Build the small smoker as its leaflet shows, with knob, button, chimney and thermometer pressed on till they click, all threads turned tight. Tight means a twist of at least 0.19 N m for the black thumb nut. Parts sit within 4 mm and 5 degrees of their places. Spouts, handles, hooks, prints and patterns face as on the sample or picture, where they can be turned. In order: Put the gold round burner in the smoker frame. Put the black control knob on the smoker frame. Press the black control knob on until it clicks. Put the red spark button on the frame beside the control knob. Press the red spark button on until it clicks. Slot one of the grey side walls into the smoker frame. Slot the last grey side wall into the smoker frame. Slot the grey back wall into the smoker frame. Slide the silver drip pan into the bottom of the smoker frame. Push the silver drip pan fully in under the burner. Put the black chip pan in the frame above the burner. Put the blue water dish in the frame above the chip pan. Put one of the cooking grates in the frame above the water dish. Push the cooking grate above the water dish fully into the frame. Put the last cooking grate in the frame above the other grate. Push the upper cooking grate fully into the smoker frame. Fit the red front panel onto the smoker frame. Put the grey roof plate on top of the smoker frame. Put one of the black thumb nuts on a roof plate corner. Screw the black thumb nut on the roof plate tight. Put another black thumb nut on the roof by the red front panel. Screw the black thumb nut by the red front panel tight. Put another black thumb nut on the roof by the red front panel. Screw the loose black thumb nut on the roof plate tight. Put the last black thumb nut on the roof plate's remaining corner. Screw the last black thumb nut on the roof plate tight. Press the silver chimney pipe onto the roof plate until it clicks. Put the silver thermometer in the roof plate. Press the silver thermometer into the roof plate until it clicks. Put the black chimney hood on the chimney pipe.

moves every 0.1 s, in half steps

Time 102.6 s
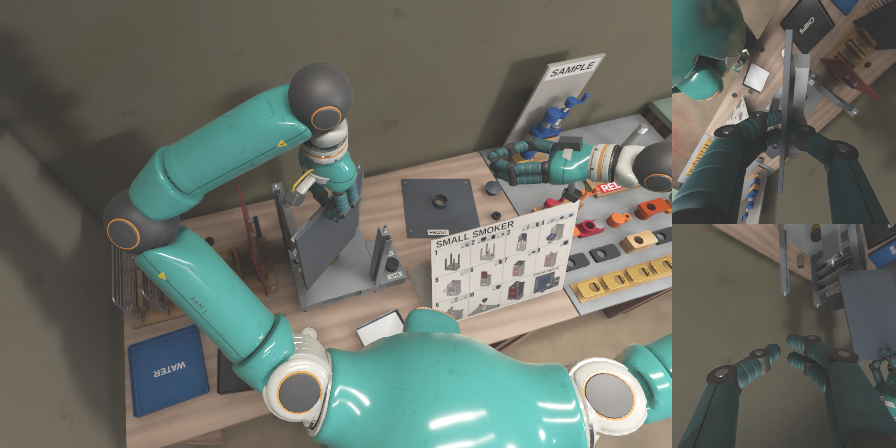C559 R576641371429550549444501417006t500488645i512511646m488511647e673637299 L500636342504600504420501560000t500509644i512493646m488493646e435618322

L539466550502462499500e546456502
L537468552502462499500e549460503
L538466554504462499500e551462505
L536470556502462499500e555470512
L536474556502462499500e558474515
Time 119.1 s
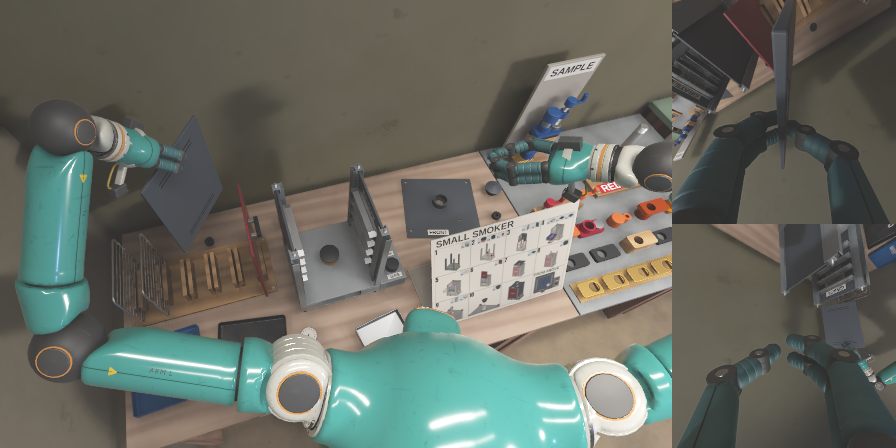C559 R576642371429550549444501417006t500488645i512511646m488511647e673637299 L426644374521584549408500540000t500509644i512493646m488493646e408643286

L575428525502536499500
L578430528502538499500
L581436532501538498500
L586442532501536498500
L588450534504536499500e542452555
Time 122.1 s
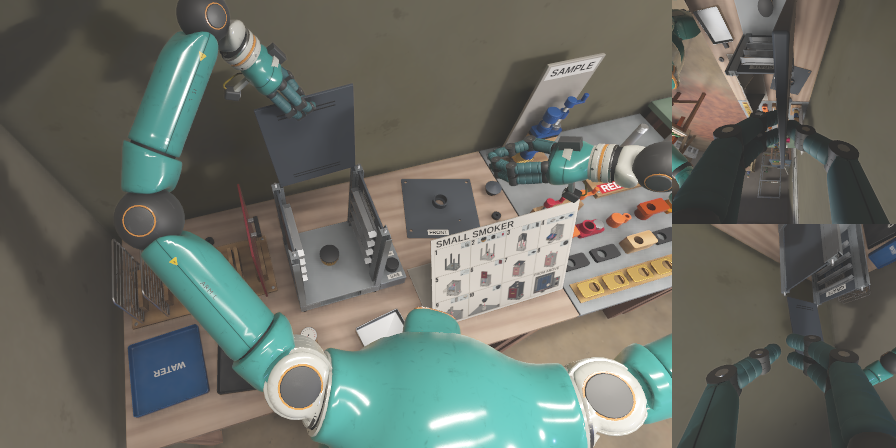C559 R576642371429550549444501417006t500488645i512511646m488511647e673637299 L486633396556582514476499597000t500509644i512493646m488493646e433625327

L493504498
L491502498
hold
L498500499
hold
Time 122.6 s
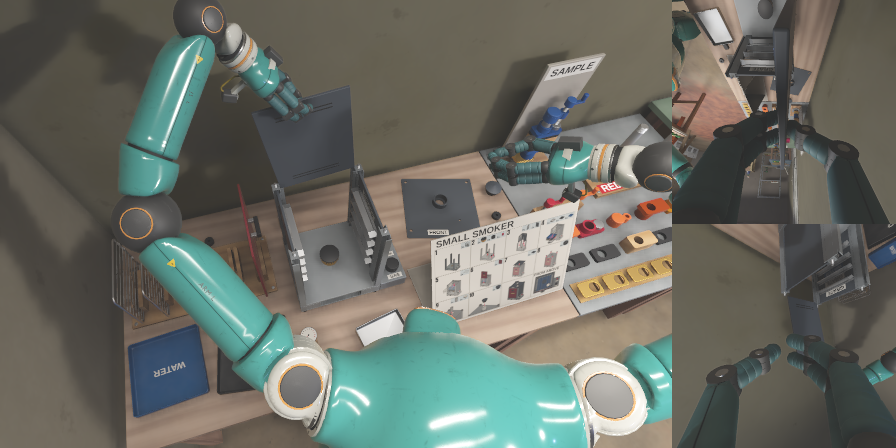C559 R576642371429550549444501417006t500488645i512511646m488511647e673637299 L485634395556582514476499597000t500509644i512492646m488493646e432626327

hold
hold
L498506499
L498516499
L498522501
L499520502
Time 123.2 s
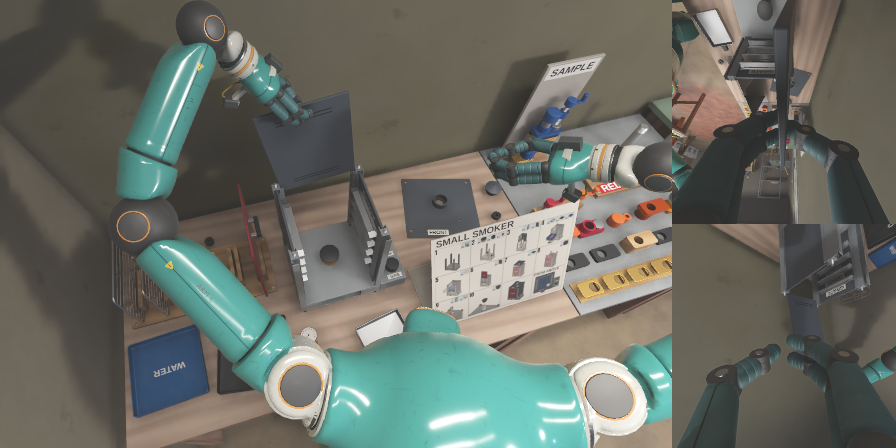C559 R576642371429550549444501417006t500488645i512511646m488511647e673637299 L485638395556582514476499597000t500509644i512492646m488493646e430627326

L504516505499500504500
L510510508498498507500
L515510510496500509500
L513510511498500509500e516488512
L516516512498500509500e515490510
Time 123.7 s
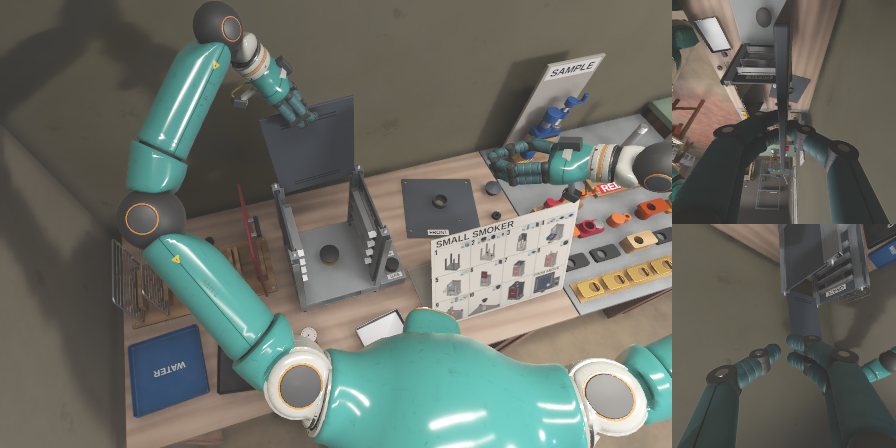C559 R576642371429550549444501417006t500488645i512511646m488511647e673637299 L487642398550585513476500597000t500509644i512492646m488493646e433627328

L513516511498500509500
L513520511498500507500
L511524509500500506500
L507536509500500506500
L504544507
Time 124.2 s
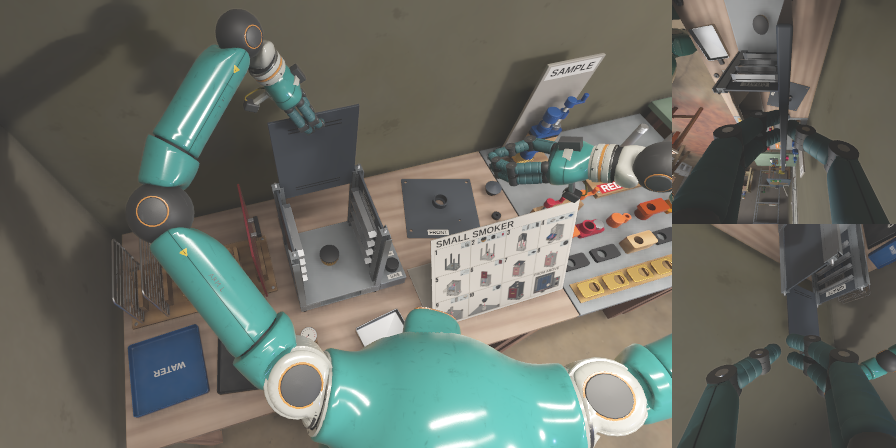C559 R576642371429550549444501417006t500488645i512511646m488511647e673637299 L490650400545589511476500597000t500509644i512492646m488493646e435627331

L499554504
L498560501
L498568499
L499576498
L500586500
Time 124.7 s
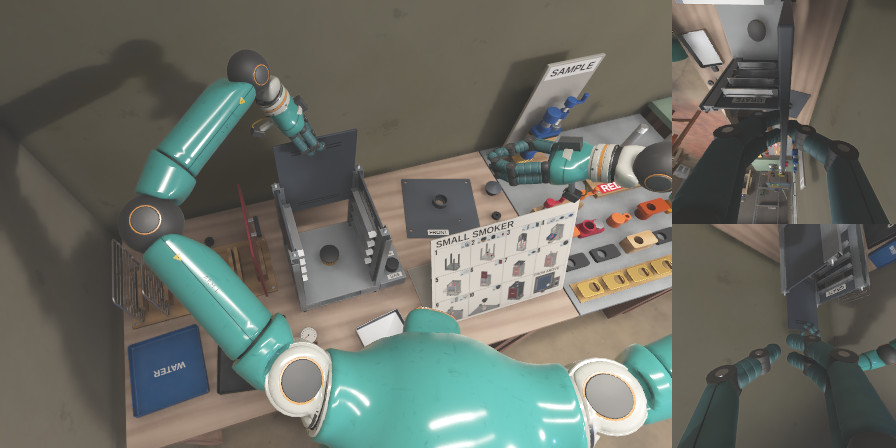C559 R576642371429550549444501417006t500488645i512511646m488511647e673637299 L490666401545588511476500597000t500509644i512492646m488493646e430634330

L500588500e482524495
L500590500e487520497
L499588498
L499584498
L498576499
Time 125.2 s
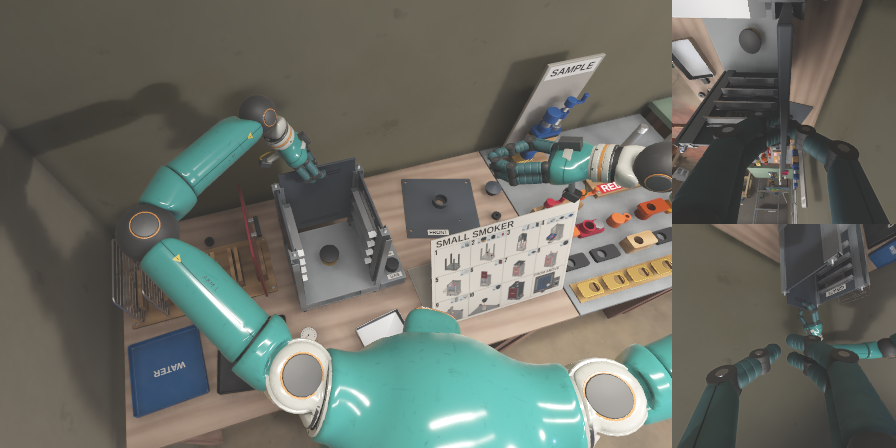C559 R576642371429550549444501417006t500488645i512511646m488511647e673637299 L490693401545588511476500597000t500509644i512492646m488493646e426640329

L498556501
L500538500
L500524500
L499516498
L500510500
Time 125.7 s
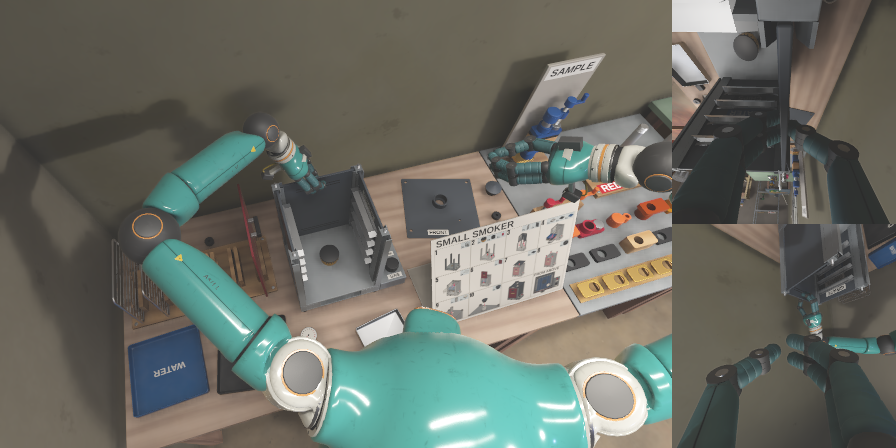C559 R576642371429550549444501417006t500488645i512511646m488511647e673637299 L490702401545588511476500597000t500509644i512492646m488493646e425644330

L500504500
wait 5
L500504500t500484492i500514493m500513493
Lt500499500i500501500m500501500
Lt500501500i500499500m500499500
Lt500502500i500497500m500498500
Lt500503500i500497500m500497500
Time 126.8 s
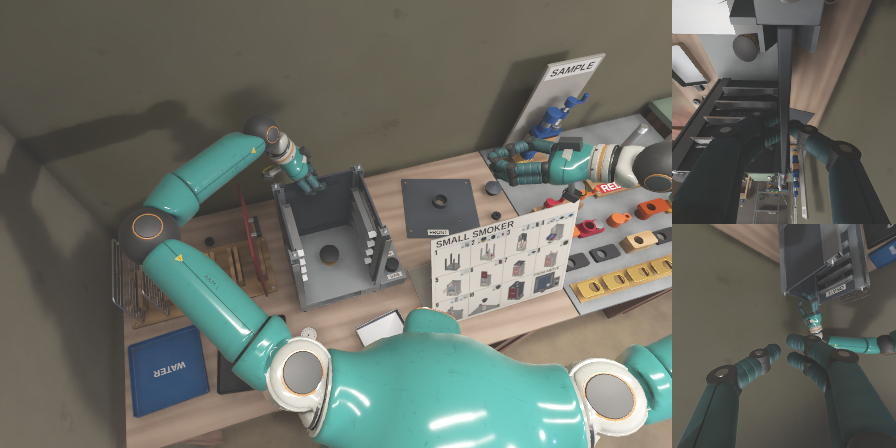C559 R576642371429550549444501417006t500488645i512511646m488511647e673637299 L490702401545588511476500597004t500512645i512490647m488491646e425644330

Lt500507500i500491500m500492500
Lt500508500i500493500m500492500
Lt500505500
Lm500497501
hold
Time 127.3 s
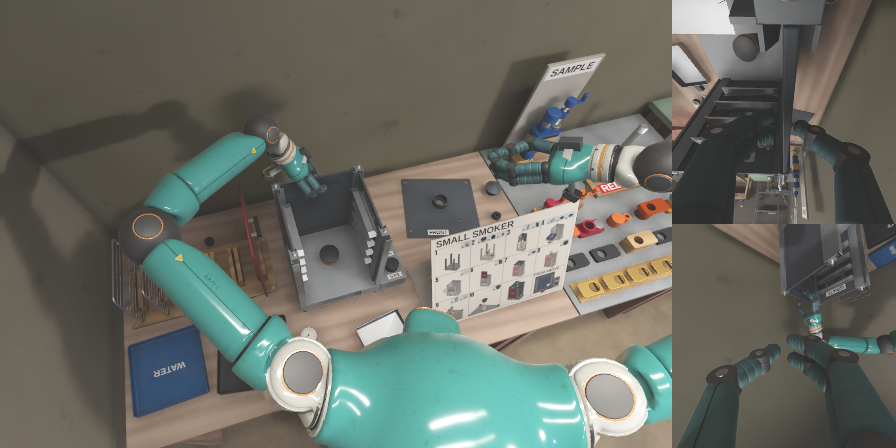C559 R576642371429550549444501417006t500488645i512511646m488511647e673637299 L490702401545588512476500597019t500519645i512482647m488482646e425644330

L500490500
L500476500
L500456500
L500438500
L500424500
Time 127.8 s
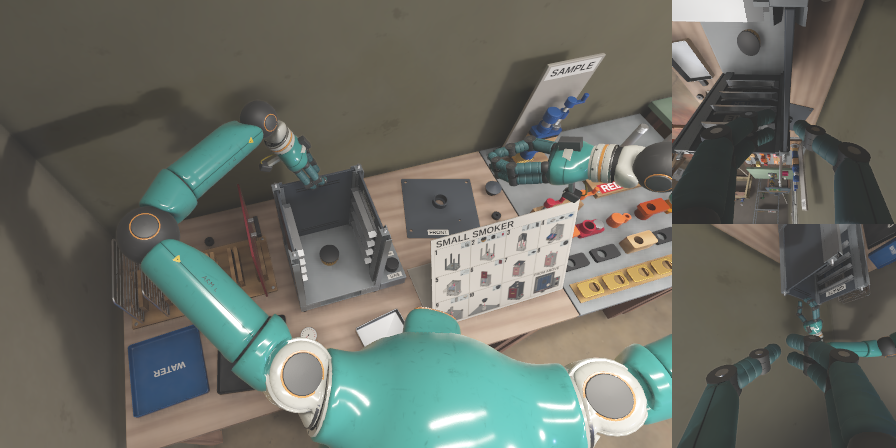C559 R576642371429550549444501417006t500488645i512511646m488511647e673637299 L490694401545588512476500597020t500519645i512482647m488482647e425642329

L500420500e512470499
L501430502
L502448499
L500472500
L501486502
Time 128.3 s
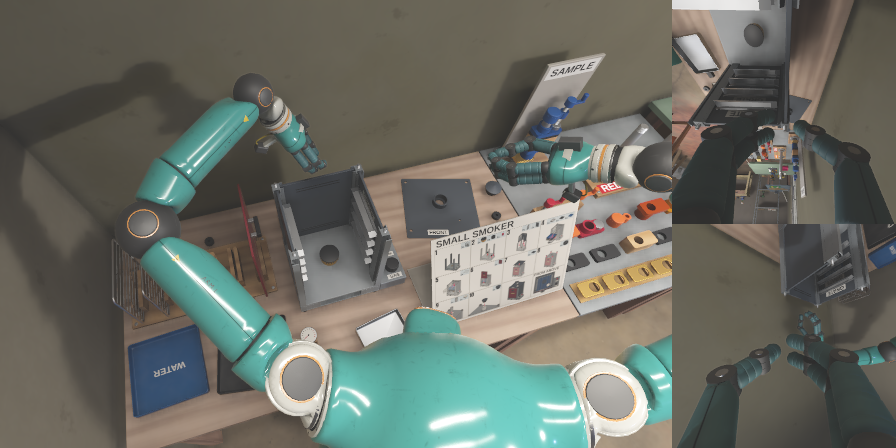C559 R576642371429550549444501417006t500488645i512511646m488511647e673637298 L490678401545588512476500597020t500519645i512482647m488482647e427637329

L501494502
hold
hold
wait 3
B497501503
B488504511
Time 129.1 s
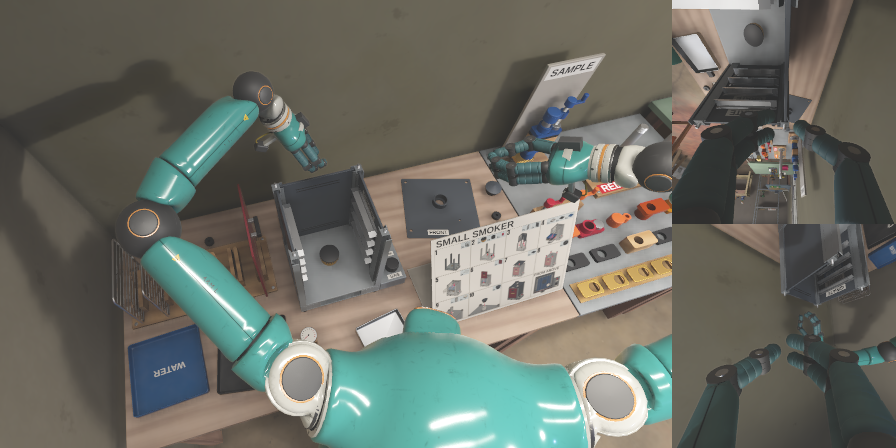C559 R576642371428550549444501417006t500488645i512511646m488511647e673637298 L490677401545589512476500597020t500519645i512482647m488482647e427636329

B475508523
B462512534
B452515544
B445516551
B441517555
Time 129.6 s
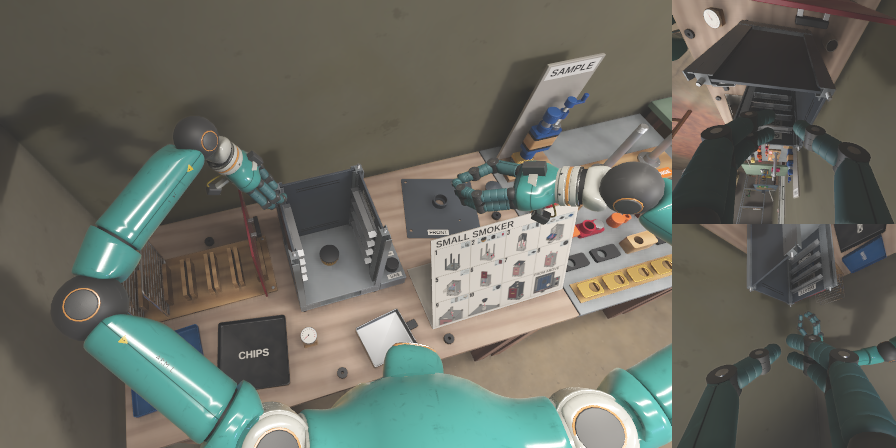C559 R554642354422550539455501410006t500488645i512511646m488511647e660637295 L465677372543588518463500593020t500519645i512482647m488482647e413636292

B440517555
B442517553
B447516548
B456513541
L502502504 B467510531
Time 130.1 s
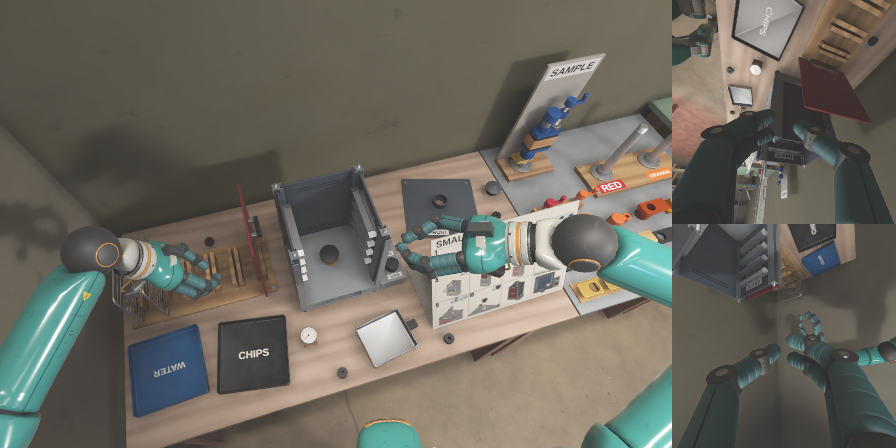C559 R528641324417550524473501404006t500488645i512511646m488511647e644637287 L438677325539588526446499584020t500519645i512482647m488482647e402636238

B480506519
hold
hold
B500500500
hold
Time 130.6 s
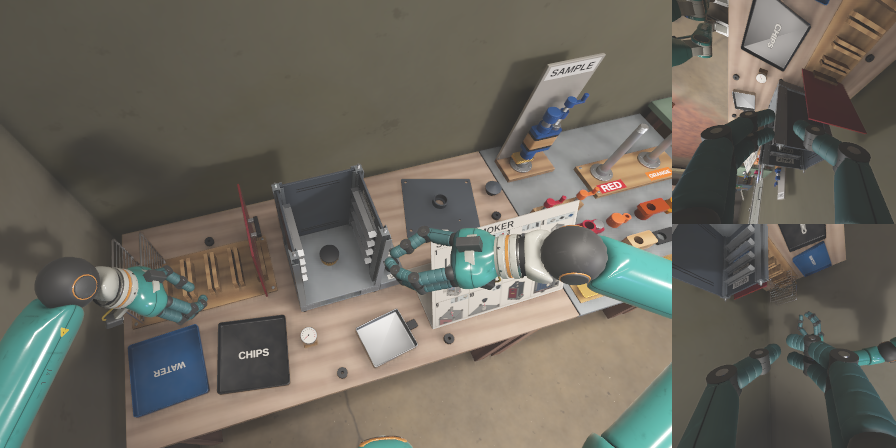C559 R525642321416550521476500403006t500488645i512511646m488511647e641637286 L434678318538589526444500583020t500519645i512482647m488482647e401636229

hold
hold
hold
hold
R504520502496504496500t500491500i500509500m500509500
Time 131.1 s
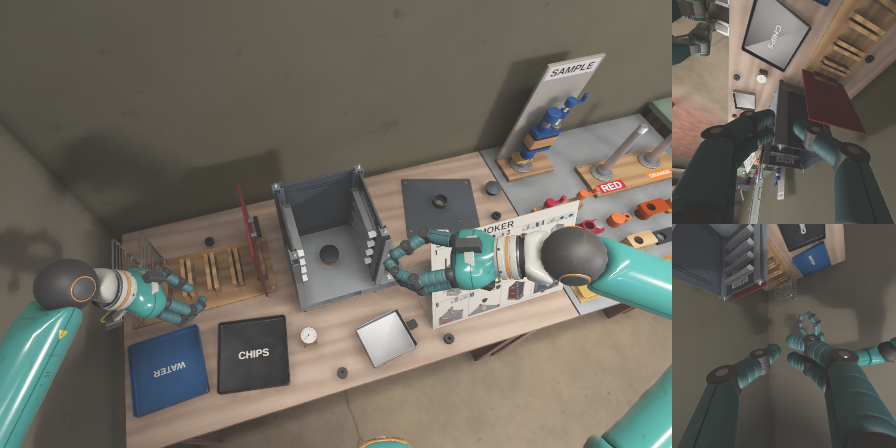C559 R525642320416550521476501403006t500488645i512511646m488511647e641637286 L434677317538588527443500582020t500519645i512482647m488482647e401636228

R510542501493508493500t500483500i500517500m500517500
R516570503489510489500t500477500i500524500m500524500
R521588508487514487500t500476500i500525500m500525500
R523598508485516485500
R523598508486518483500
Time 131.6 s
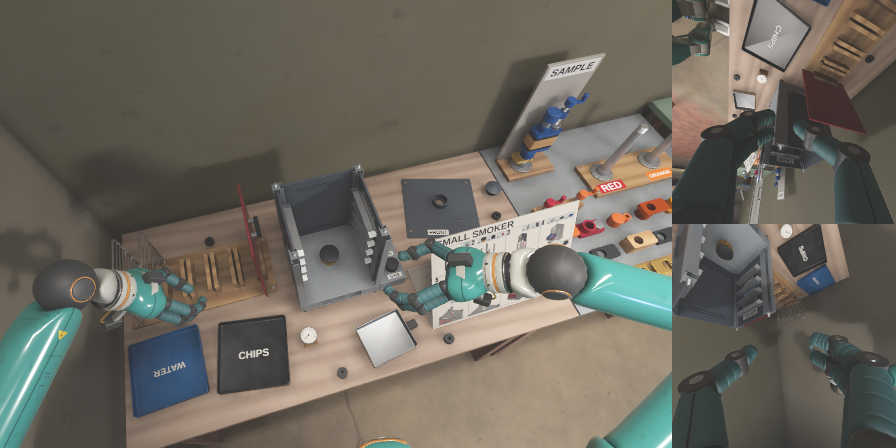C559 R529658321423559524467495406058t500461646i512537647m488537647e644640284 L434677317538588527443500582020t500519645i512482647m488482647e401636228

R521598508486518483500
R521600508485518485500e499510506
R523602508485520485500e499508506
R523600508487520485500
R523602508487520483500
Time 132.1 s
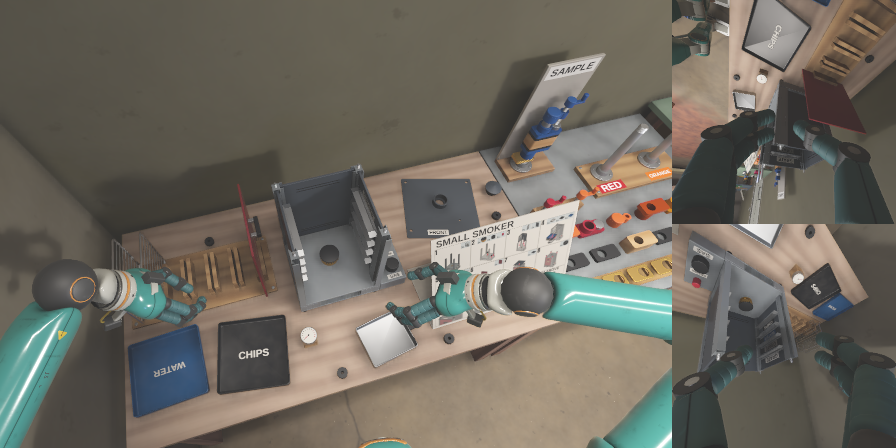C559 R536688323438574527449488415069t500456645i512543646m488543647e644643286 L434677317538588527443500582020t500519645i512482647m488482647e401636228

R521600508487520483500
R521600508489522485500
R522600506491522485500
R524600506491522485500e479526528
R523600508489522485500
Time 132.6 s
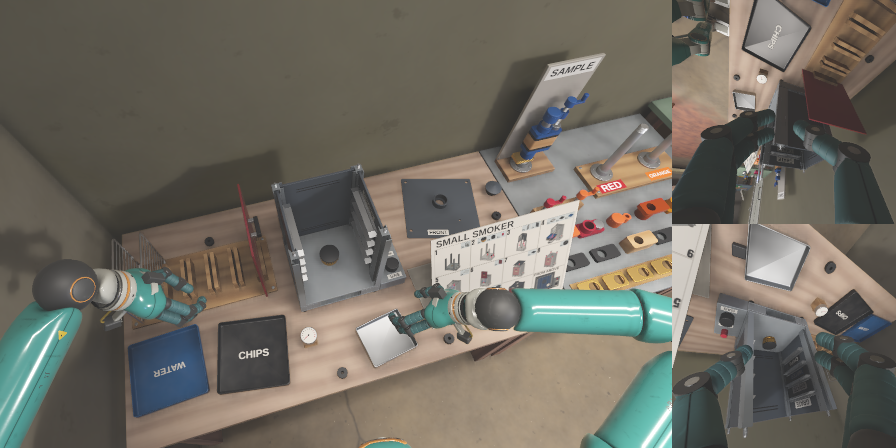C559 R542716325455584530431489428069t500456645i512543646m488543647e640650292 L434677317538588527443500582020t500519645i512482647m488482647e401636228

R521600510491522485500
R523600508491522483500
R524602506493522485500
R521600508493524485500
R521598508495524486500
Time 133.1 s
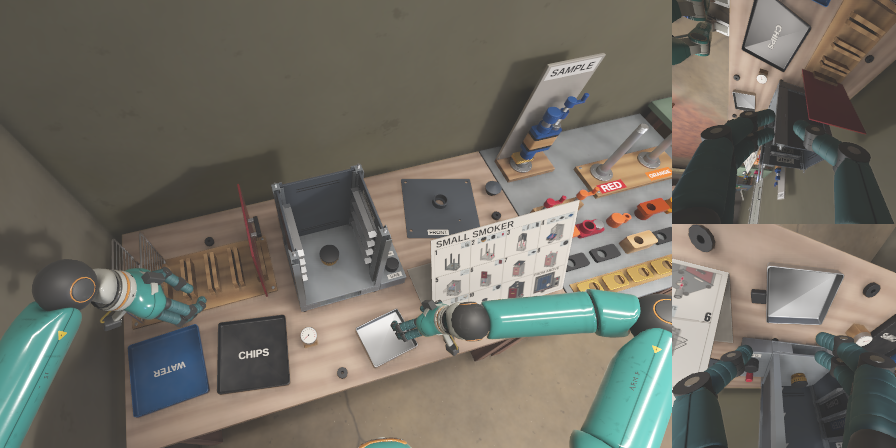C559 R549743327473591531417494444069t500456645i512543646m488543647e634663300 L434677317538588527443500582020t500519645i512482647m488482647e401636228

R519592508495522486500
R516572505497516490500
R512548503499512494500
R508524503500506496500
R502510500
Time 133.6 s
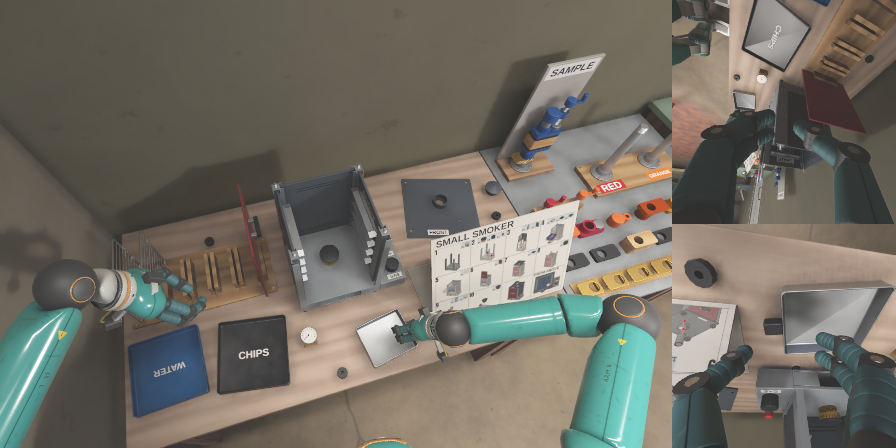C559 R553760328485594531410501456069t500456645i512543646m488543647e629673304 L434677317538588527443500582020t500519645i512482647m488482647e401636228

hold
hold
hold
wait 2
R498516504e491504505
R495534506
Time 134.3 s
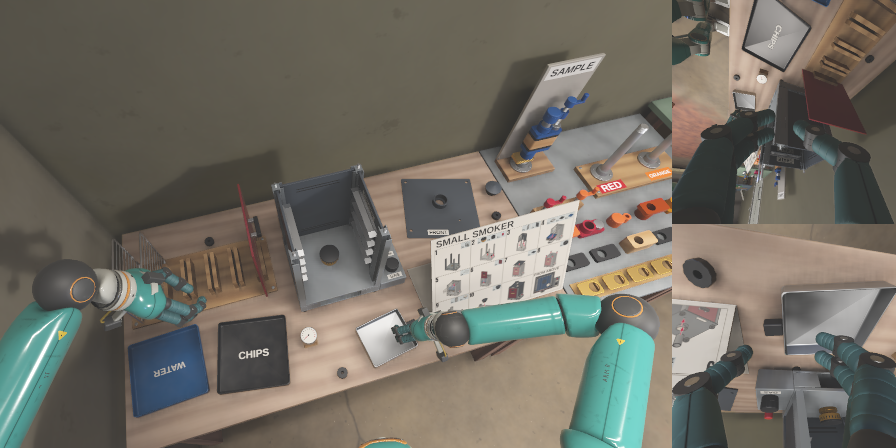C559 R553762328486594531410501456069t500456645i512543646m488543647e628673305 L434677317538588527443500582020t500519645i512482647m488482647e401636228

R495544508
R495544508
R495542506
R496536504
R498522504
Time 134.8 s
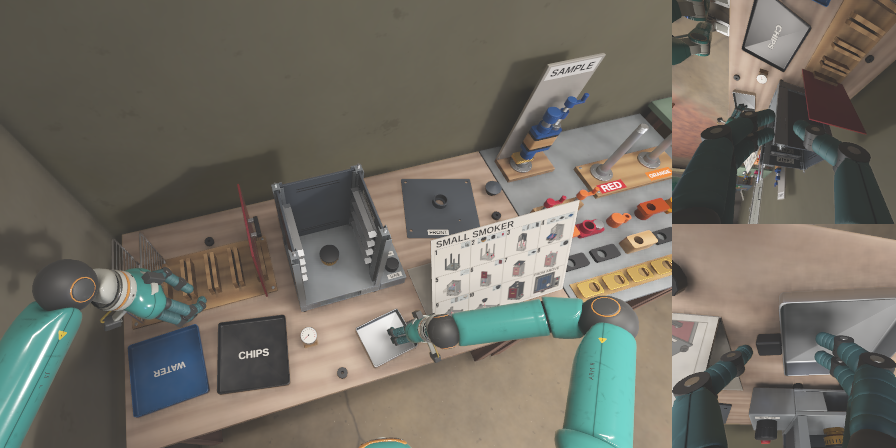C559 R552773330486594531410501456069t500456645i512543646m488543647e625681306 L434677317538588527443500582020t500519645i512482647m488482647e401636228

R498508502
hold
Rt500504500i500496500m500496500
Rt500505500i500495500m500495500
Rt500505500i500495500
Rt500500501i500495500m500495500
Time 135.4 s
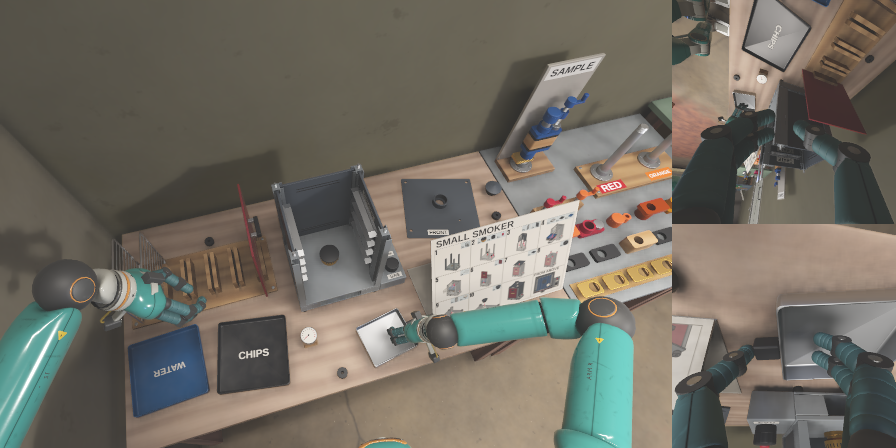C559 R552774330485594531410501456063t500459645i512540646m488539647e625681306 L434677317538588527443500582020t500519645i512482647m488482647e401636228

Rt500499500i500495500m500495500
Ri500495500m500495500
Ri500495501m500495500
Ri500495500m500495500
Ri500495500m500494500
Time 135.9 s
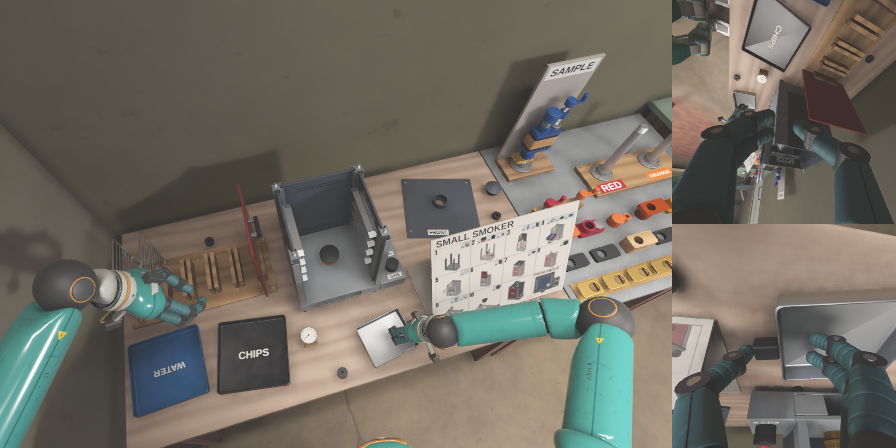C559 R551774330485594531410501456058t500458646i512534647m488532647e625681306 L434677317538588527443500582020t500519645i512482647m488482647e401636228

Ri500495500m500494500
Ri500495500m500494500
Ri500495500m500494500
Ri500495500m500494500
Ri500495500m500494500
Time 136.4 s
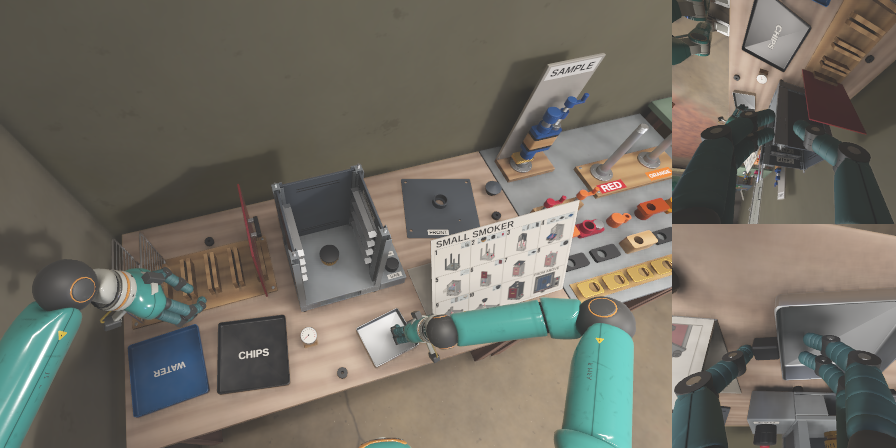C559 R552774330485594531410501456051t500458646i512528647m488523647e625681306 L434677317538588527443500582020t500519645i512482647m488482647e401636228

Ri500495500m500494500
Ri500495500m500494500
Ri500495500m500494500
Ri500495500m500494500
Ri500495500m500494500
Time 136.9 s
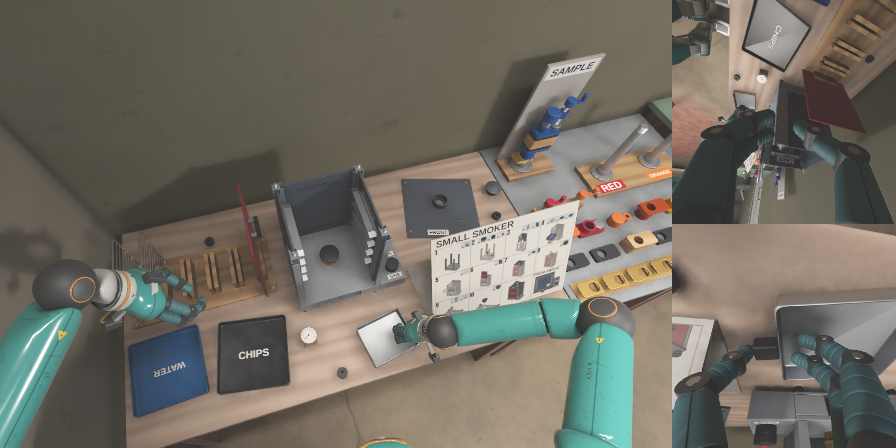C559 R552774330485594531410501456043t500458646i512522646m488514647e625681306 L434677317538588527443500582020t500519645i512482647m488482647e401636228

Ri500495500m500494499
Ri500496500m500494499
Ri500496500m500494500
Ri500496500
Ri500496500m500497500
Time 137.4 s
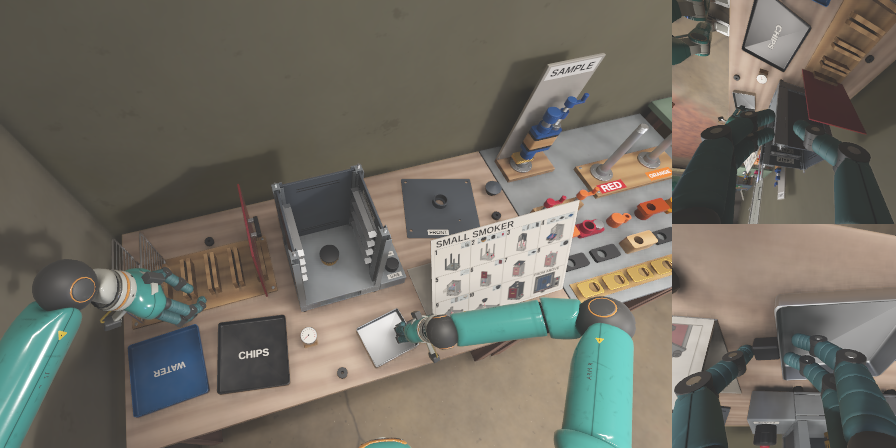C559 R552774330486594531410501456036t500458645i512516646m488506647e625681306 L434677317538588527443500582020t500519645i512482647m488482647e401636228

Ri500496500
Ri500496500
Ri500496500
Ri500496500
Ri500496500
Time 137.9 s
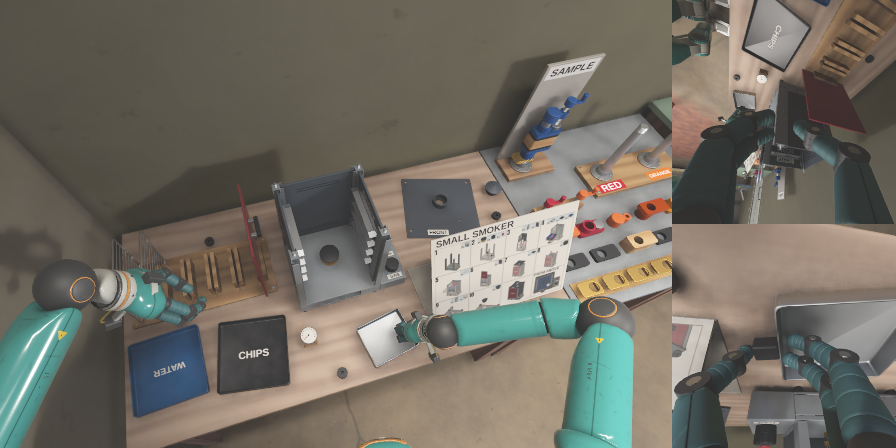C559 R552774330486594531410501456033t500458645i512511646m488505647e625681306 L434677317538588527443500582020t500519645i512482647m488482647e401636228

Ri500496500
Ri500496500
Ri500501500
Rt500515498i500492496m500489495
Rt500529493i500483491m500480489
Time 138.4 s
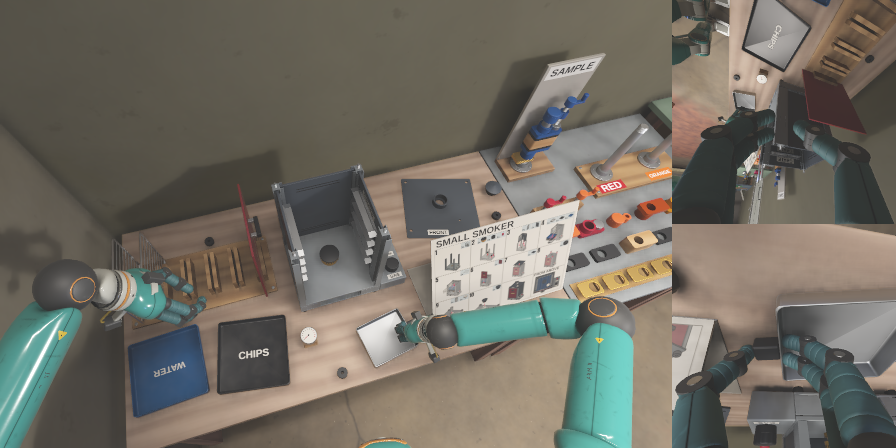C559 R552774330486594531410501456027t500461645i512505645m488505647e625681306 L434677317538588527443500582020t500519645i512482647m488482647e401636228

Rt500532491i500480489m500477486
Rt500525494i500485492m500480489
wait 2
R500480500 L516500505
R500458500498502500500 L535500511
R498442498500508500500 L557500515
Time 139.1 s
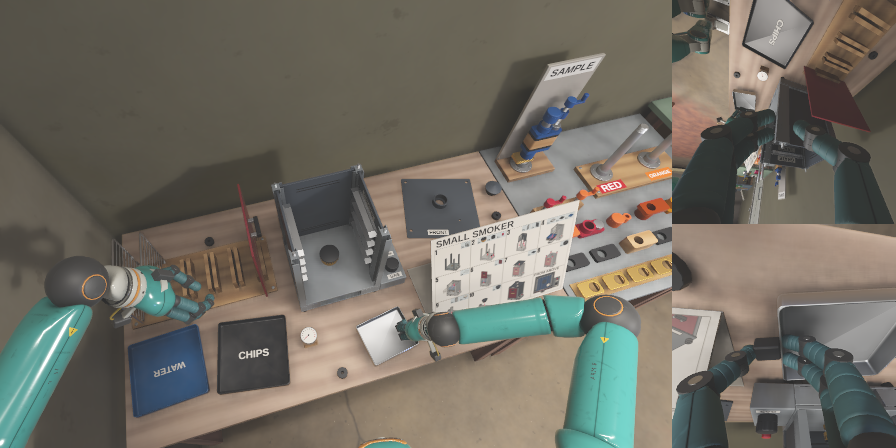C559 R552768330486594531410501457026t500462645i512505645m488504646e625679306 L439677319538588527443500582020t500519645i512482647m488482647e401636230

R497438494500514500500t500526493i500484491m500479488 L568502520
R493444489500526500500t500530492i500482490m500476486 L574502523
R489452487500534500500t500533490i500479488m500474484 L572500523
R485460485498538500500t500535489i500478487m500473483e475490514 L557500515
R484462482500538500500e469490515 L537500509
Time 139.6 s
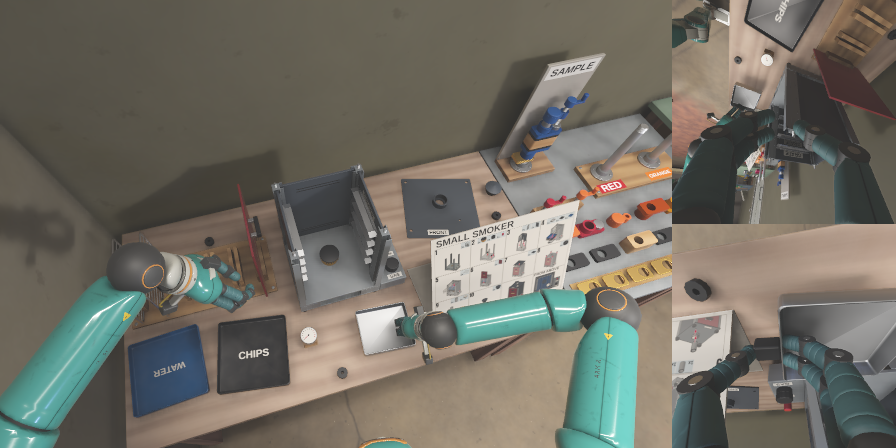C559 R550756327494594534402501480025t500462645i512505645m488504646e623674308 L455677323538589526444500583020t500519645i512482647m488482647e406634238

R480466480500538500500e464496517 L518500506
R478474478500538500500e460506518 L508502503
R472480475500540500500e452510522
R468486473500540500500
R466496473500538502500
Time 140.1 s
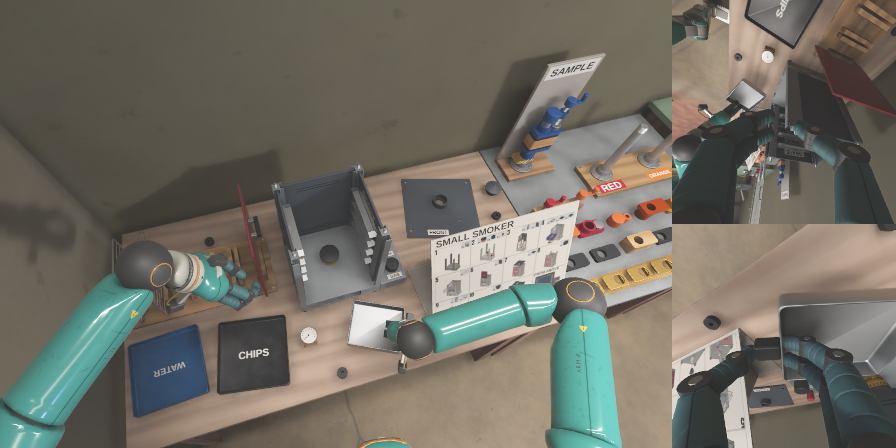C559 R542749320508594534402501520025t500462645i512505645m488504646e611675313 L458677324538589526443500582020t500519645i512482647m488482647e407634240

R468504473500538502500
R468510473500538500500
R468512473500538500500
R468516473500538502500
R468516475500538502500
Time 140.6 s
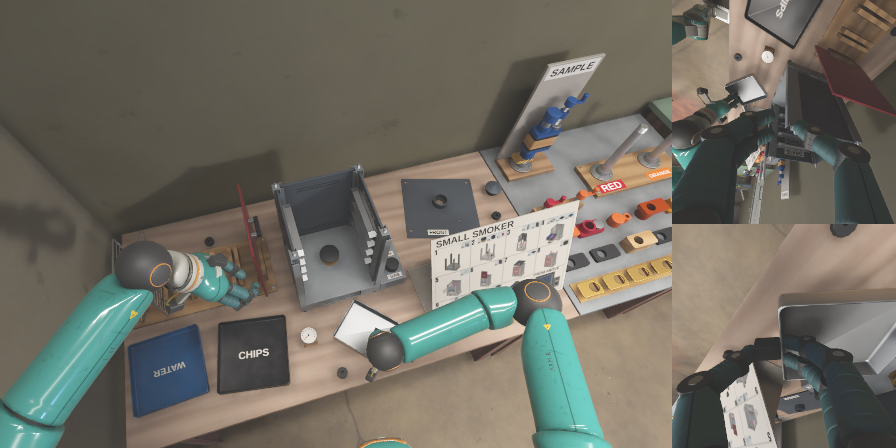C559 R534753313518594529415500553025t500462645i512505645m488505646e596683315 L458677324538589527443500582020t500519645i512482647m488482647e407634240

R468518477500538500500
R466518481500540500500e446526497
R465522483500540500500e444508499
R465522489502538502500e448502499
R466526493502538502500e454514494
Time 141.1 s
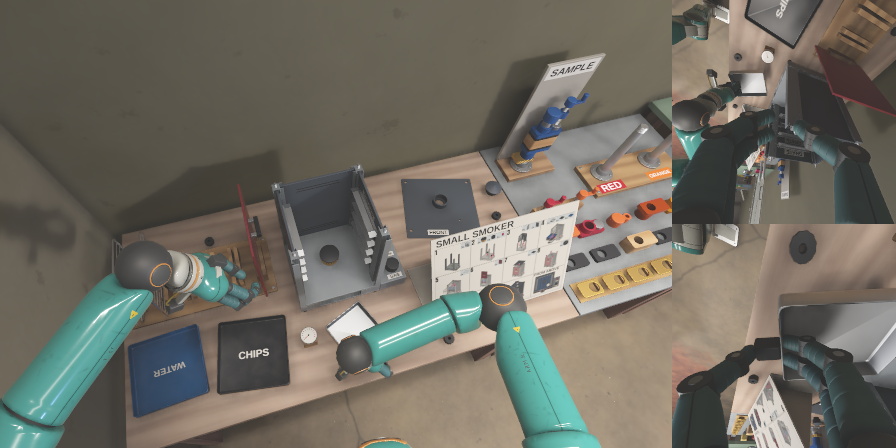C559 R525758309528594521439500579025t500462645i512505645m488505646e581688315 L458677324538589526443500582020t500519645i512482647m488482647e407634240

R470528499500538500500
R470530503500538500500
R472532503500536500500
R474530504500530502500
R479524506502524502500
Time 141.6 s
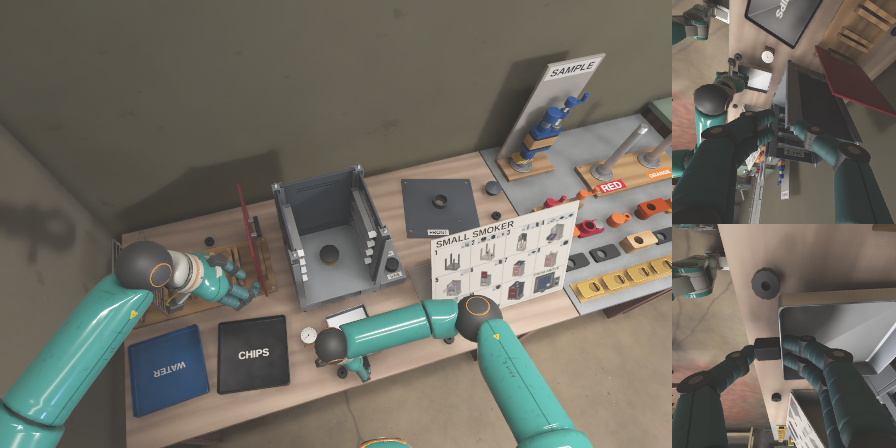C559 R518767309533594511468500595025t500462645i512505645m488505646e572695312 L458677324538589527443500582020t500519645i512482647m488482647e407634240

R488514503502514500500
R496504502
R498500500
hold
hold
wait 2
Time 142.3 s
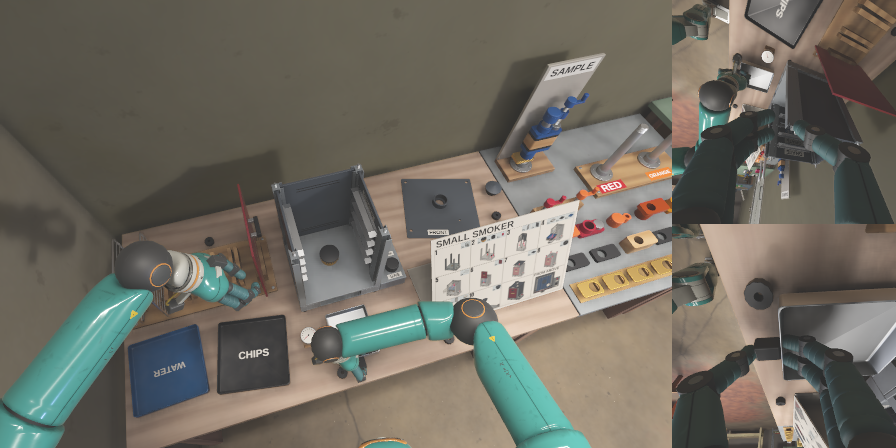C559 R517768309534594510471500596025t500462645i512505645m488505646e570697311 L458677324538588527443500582020t500519645i512482647m488482647e407634240

R499502510506498503500
R498504520510496503500
R496504524512496503500
R496504524512496503500
R496504522512496503500
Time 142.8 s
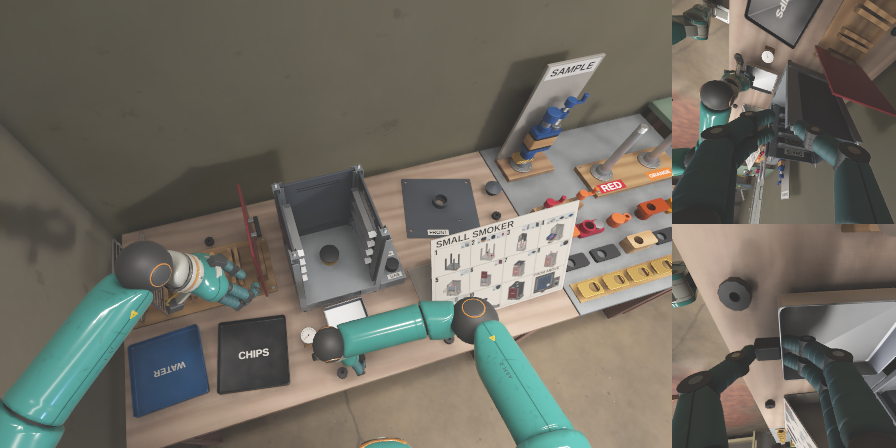C559 R516769315531593519468491594025t500462645i512505645m488505646e570696311 L458677324538588527443500582020t500519645i512482647m488482647e407634240

R496502522508496503500
R494500522
R494500522502500500500
R492500519
R494498522
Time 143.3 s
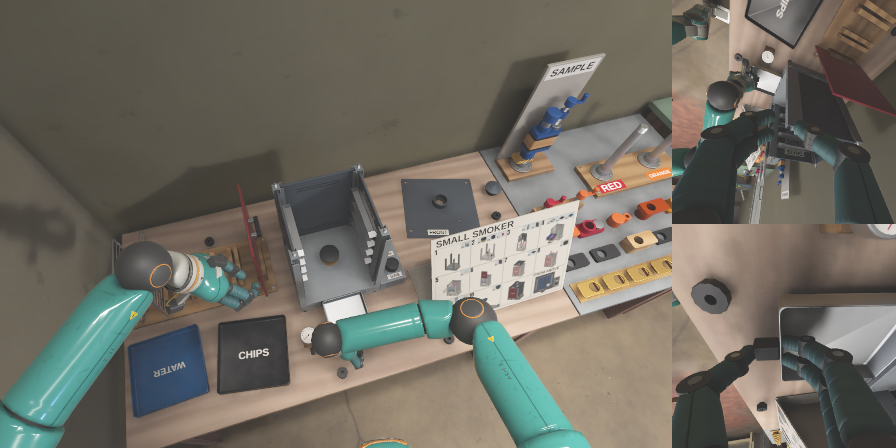C559 R515770319530593521468490594025t500461645i512504645m488503646e569696311 L458677324538588527443500582020t500519645i512482647m488482647e407634240

R496496522
Rt500537488i500481489m500477485
R496494518
Ri500481488
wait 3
R499496508
